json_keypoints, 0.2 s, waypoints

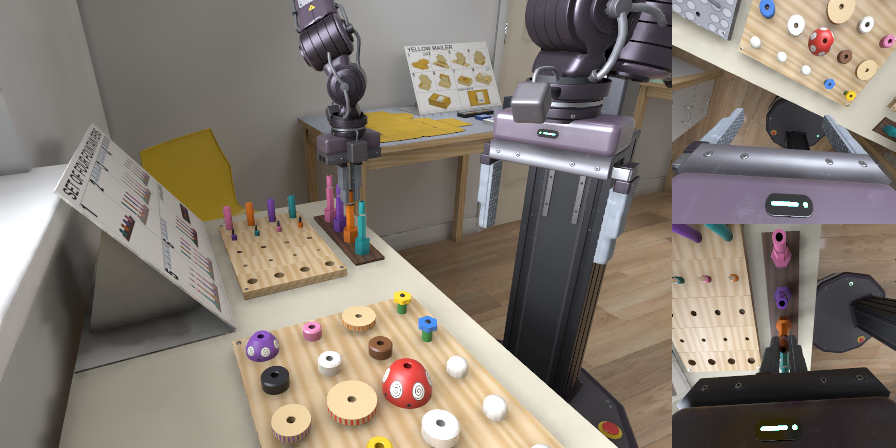R 288 -273 824, 0 0 -100, -95 32 0, 11. L 420 143 928, 0 0 -100, 0 -100 0, 110. Camera 856 304 1133, -61 -67 -42, -73 69 -3
{"right": {"points": [288.0, -272.6, 944.4, 302.6, -277.9, 824.4, 273.0, -267.9, 824.4]}, "left": {"points": [419.9, 142.8, 1047.6, 419.7, 78.0, 927.4, 419.6, 208.0, 927.7]}}

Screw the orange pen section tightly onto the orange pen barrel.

{"right": {"points": [287.3, -272.9, 944.6, 293.8, -280.3, 824.5, 280.0, -265.4, 824.6]}, "left": {"points": [419.9, 142.9, 1047.6, 419.7, 78.1, 927.5, 419.5, 208.1, 927.6]}}
